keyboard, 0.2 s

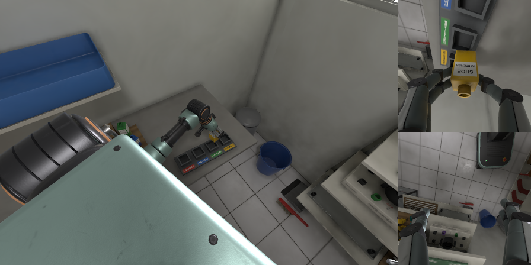R 516 508 -84, 0 100 0, -77 0 64, 126, tips 0 -75 146, 12 74 147, -12 74 147. L 79 693 494, 35 91 23, -66 6 75, 38, tips 0 28 145, 12 -27 146, -12 -27 146. Base. Head 40 55. Camera 823, 0 82 57, 100 0 0

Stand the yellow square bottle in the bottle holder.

L> d36 f5 w7 i3 e7 l1 x15
